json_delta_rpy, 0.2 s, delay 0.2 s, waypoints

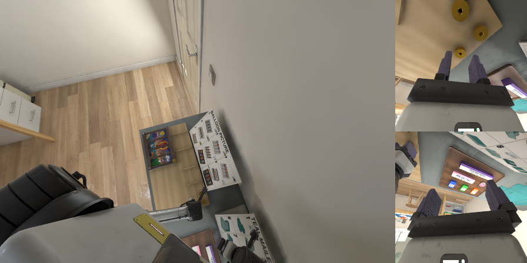R 75 -211 1077, -20 7 -98, -7 -100 -6, 94. L 115 -12 877, 0 0 -100, -16 -99 0, 37. Base. Camera 207 31 1797, 30 20 -93, 56 -83 0

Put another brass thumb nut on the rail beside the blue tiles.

{"right": {"position": {"x": -0.2, "y": 0.3, "z": -0.1}}, "left": {"position": {"x": -0.2, "y": 0.5, "z": 0.4}, "rotation": {"roll": -0.2, "pitch": 0.1, "yaw": -0.4}}, "base": {"forward": -0.3, "left": -0.4, "turn_left": 0.0}}
